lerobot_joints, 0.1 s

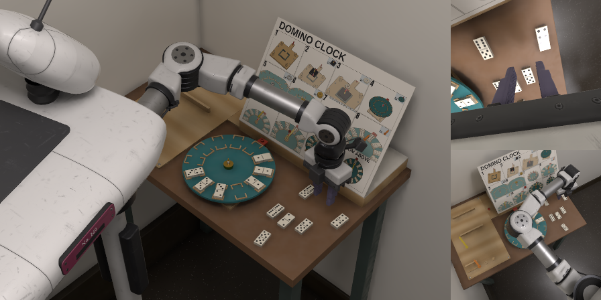R joints -5 101 100 97 80 80 112, 630 -357 78, 0 0 -100, -37 -93 0, 32. Torso joints 628. Base. Camera -527 -735 1422, 62 35 -70, 47 -88 -2
{"j1.pos": -5.1, "j2.pos": 100.5, "j3.pos": 99.6, "j4.pos": 97.0, "j5.pos": 80.4, "j6.pos": 79.6, "j7.pos": 111.8, "grip.pos": 29, "t1.pos": 628.5, "forward.pos": 0.0, "left.pos": 0.0, "turn_left.pos": 0.0}

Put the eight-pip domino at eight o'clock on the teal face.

{"j1.pos": 1.3, "j2.pos": 98.0, "j3.pos": 101.5, "j4.pos": 89.9, "j5.pos": 81.9, "j6.pos": 78.5, "j7.pos": 109.7, "grip.pos": 29, "t1.pos": 628.4, "forward.pos": -0.2, "left.pos": -0.1, "turn_left.pos": 0.0}
